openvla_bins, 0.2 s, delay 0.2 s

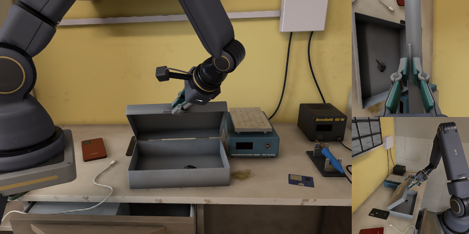R 6 -25 739, -41 40 82, -2 -90 43, 8. Camera 451, -4 -93 -36

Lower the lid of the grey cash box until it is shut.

129 149 122 156 127 128 0
